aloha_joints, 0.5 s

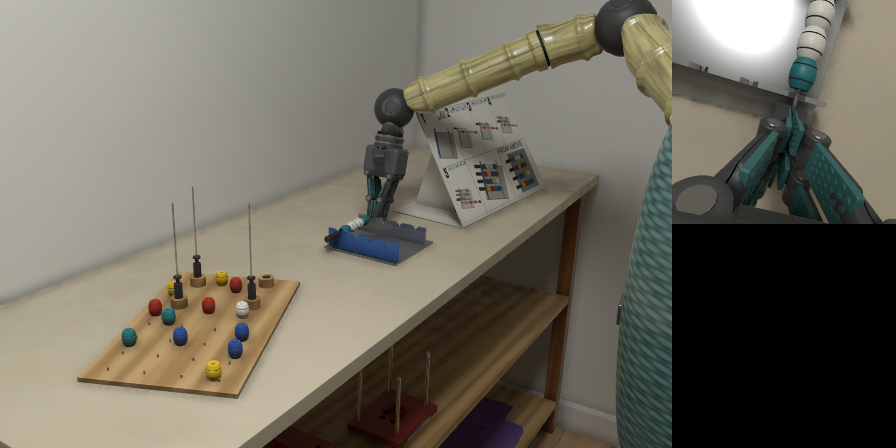R joints 130 53 29 90 -50 -60 107, 776 -453 36, 2 25 -97, 100 -8 0, 1. Torso joints 558. Base. Camera 97 914 541, 47 -82 -33, -87 -50 1
[2.274, 0.923, 0.515, 1.577, -0.869, -1.055, 1.870, 0.01, 0.558, 0.000, 0.000, 0.000]

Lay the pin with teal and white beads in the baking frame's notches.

[2.273, 0.925, 0.514, 1.571, -0.868, -1.057, 1.863, 0.21, 0.558, 0.000, 0.000, 0.000]
